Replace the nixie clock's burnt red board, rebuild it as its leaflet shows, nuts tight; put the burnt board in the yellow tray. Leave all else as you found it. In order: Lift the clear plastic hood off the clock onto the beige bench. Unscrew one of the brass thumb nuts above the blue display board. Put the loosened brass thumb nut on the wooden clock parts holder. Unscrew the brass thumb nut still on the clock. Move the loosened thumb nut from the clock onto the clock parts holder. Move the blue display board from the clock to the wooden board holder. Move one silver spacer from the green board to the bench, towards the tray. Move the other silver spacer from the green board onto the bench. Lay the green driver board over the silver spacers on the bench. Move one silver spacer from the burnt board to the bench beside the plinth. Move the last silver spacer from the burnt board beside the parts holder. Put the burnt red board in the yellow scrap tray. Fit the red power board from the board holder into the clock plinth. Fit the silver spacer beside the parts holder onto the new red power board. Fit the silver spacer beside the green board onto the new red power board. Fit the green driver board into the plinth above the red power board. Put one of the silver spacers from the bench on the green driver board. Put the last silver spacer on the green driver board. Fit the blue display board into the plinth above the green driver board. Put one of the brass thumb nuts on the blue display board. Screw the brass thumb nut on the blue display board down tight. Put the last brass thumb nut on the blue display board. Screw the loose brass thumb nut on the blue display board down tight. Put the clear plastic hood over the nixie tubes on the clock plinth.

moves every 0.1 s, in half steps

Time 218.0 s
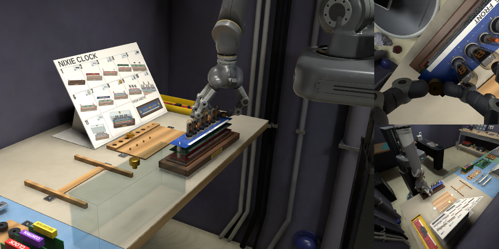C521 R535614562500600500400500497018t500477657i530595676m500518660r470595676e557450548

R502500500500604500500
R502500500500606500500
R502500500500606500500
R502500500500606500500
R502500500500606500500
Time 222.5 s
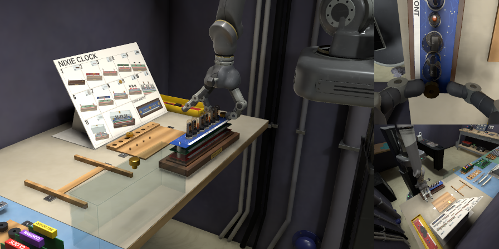C521 R532615561500600500415500553031t500470659i530622659m500525660r470625657e553450545

R467500488t500503499
R513500477
R556500464t500504498i500502498
R546498485t500501499
R514498518
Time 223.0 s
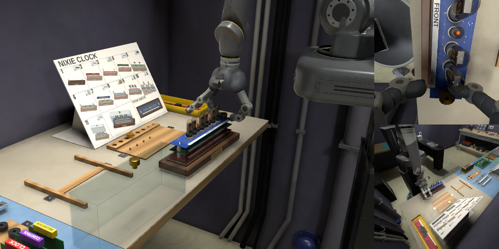C521 R536614556499600500415499553032t500473657i530623659m500528661r470625657e553449543

R508502535m500498499
R518502536m500496498
R532500522
R529500513t500499501m500495498
R487500527
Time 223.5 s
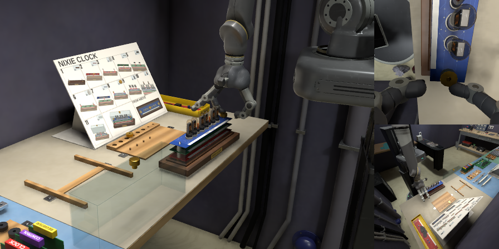C521 R540615564500600500416500554031t500472658i530623659m500527660r470625657e557449548

R445500540m500494498
R458500515m500499499
R490500479m500501501
R494498461m500502501
R480500462t500502499
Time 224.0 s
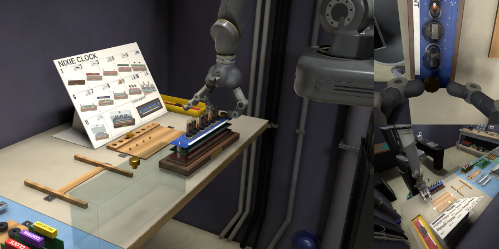C521 R533615563500600500415500553031t500470659i530623659m500525660r470625657e554450547

R466500476
R465500490
R492500485t500504498
R522500480
R534498500t500502499
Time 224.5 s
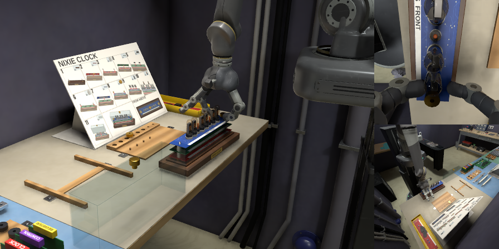C521 R532615558500600500415500553029t500473657i530623659m500525660r470625657e551450543

R531498526t500500501
R517500524t500499501
hold
hold
hold
